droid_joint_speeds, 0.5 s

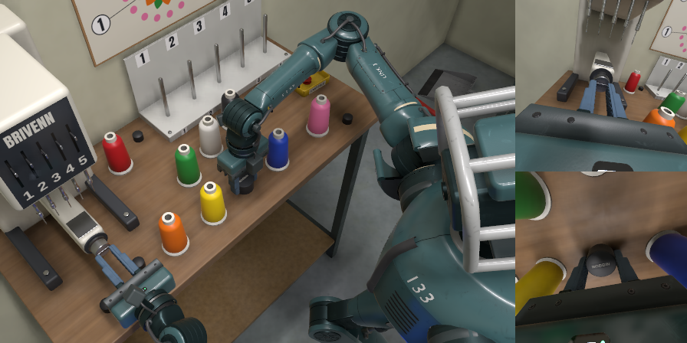R joints 117 67 -118 118 -83 82 -89, 392 -299 19, 1 0 -100, -68 -73 -1, 46. L joints 58 23 -61 92 14 -19 45, 622 -49 124, 72 -69 0, -69 -72 1, 19. Torso joints 254. Base. Camera 345 351 901, 2 -61 -79, -100 -2 0

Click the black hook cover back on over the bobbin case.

[-0.01, 0.00, 0.00, -0.02, 0.00, -0.01, -0.02, 0.70, 0.07, -0.12, -0.04, -0.20, 0.02, 0.07, -0.02, 0.83, 0.000, -0.001, 0.001, 0.003]
